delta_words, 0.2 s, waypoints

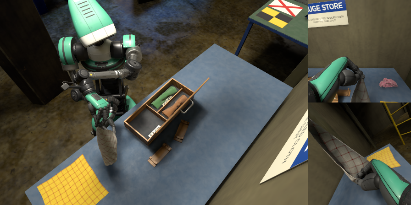R -209 1034 483, 55 22 -80, -82 -1 -57, 0, tips 15 42 124, 22 49 125, 7 50 126, -12 47 121, -28 49 110. L -233 776 417, -5 78 -63, -88 26 39, 0, tips 12 -53 121, 22 -45 124, 6 -56 127, -13 -47 122, -27 -49 110. Base. Camera 2069, 2 82 57, 100 -2 0

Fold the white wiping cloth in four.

R left 11 up 4 away 16 tipaway 2 ccw 3 tipleft 2t505538477i496478489m497488493r500500500l500500500 L right 6 down 1 away 3 tipaway 1 cw 1 tipleft 1t508470481i496519490m498516492r500500500l500499500 B500500500
